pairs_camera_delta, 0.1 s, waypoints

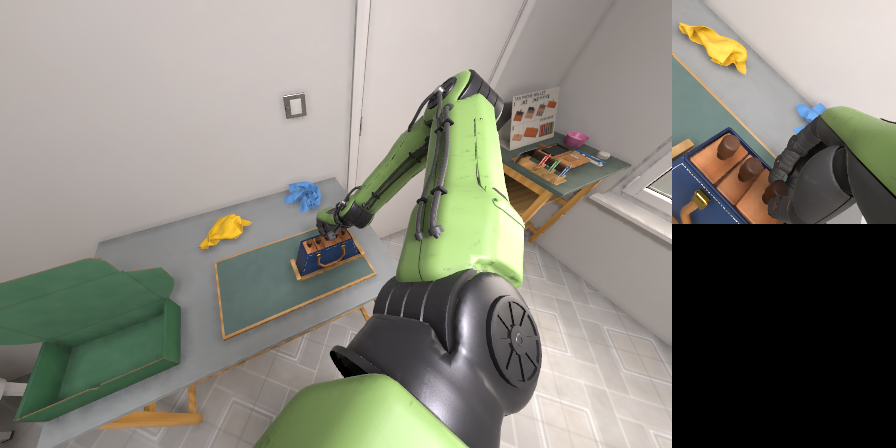R -27 36 748, -1 63 78, -62 -61 49, 8, tips 14 36 124, 25 60 126, 7 57 125, -10 43 56. Base. Head -49 49. Camera 751, 0 -66 -75

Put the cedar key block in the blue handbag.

position x=+0 y=+3 z=+3 rotation rx=+0.5 ry=-0.4 rz=+0.2 grip=-8 thumb thumb_x=+4 thumb_y=+15 thumb_z=-5 index index_x=-3 index_y=-14 index_z=-5 middle middle_x=+0 middle_y=-2 middle_z=-1 ring ring_x=+0 ring_y=+0 ring_z=+0 | head pan=+0.2 tilt=+0.0
